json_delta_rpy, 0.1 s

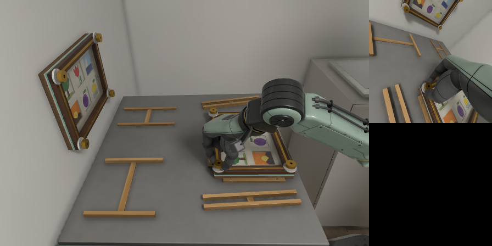R 506 392 835, 3 -1 -100, 100 -6 3, 9, tips 16 36 148, 23 73 150, 8 54 83, -14 50 74. Base. Camera 186 765 1306, 63 -52 -58, -66 -75 -4

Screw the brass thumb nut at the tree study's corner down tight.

{"arm": {"grip": 0.08, "thumb": {"thumb_x": -1.7, "thumb_y": -7.3, "thumb_z": 1.5}, "index": {"index_x": -0.5, "index_y": 7.1, "index_z": 1.6}}}
